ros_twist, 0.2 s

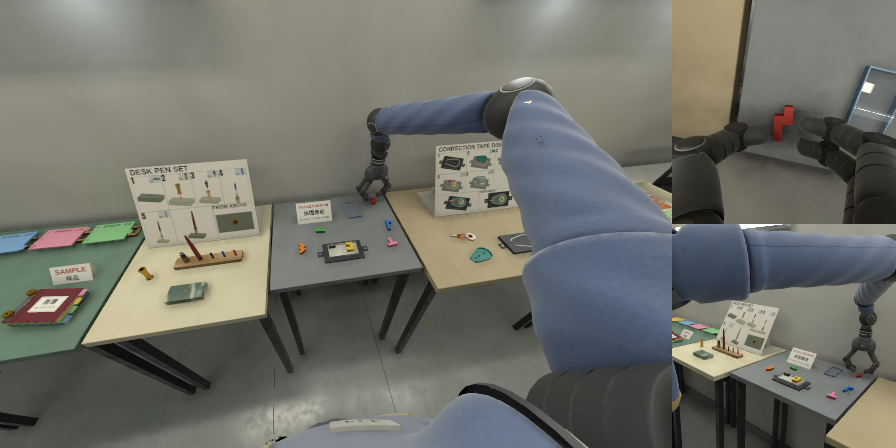R 949 -386 805, 0 0 -100, -14 99 0, 33, tips 0 -29 159, 15 27 160, -15 27 160. Camera 139 -24 1445, 71 -16 -68, -22 -98 0

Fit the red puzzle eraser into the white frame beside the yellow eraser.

twist: {linear: {x: -0.003, y: -0.003, z: -0.054}, angular: {x: 0.00, y: 0.00, z: 0.00}}
gripper: {position: 0.033}
thumb: {thumb_x: 0.000, thumb_y: 0.000, thumb_z: 0.000}
index: {index_x: 0.000, index_y: 0.000, index_z: 0.000}
middle: {middle_x: 0.000, middle_y: 0.000, middle_z: 0.000}
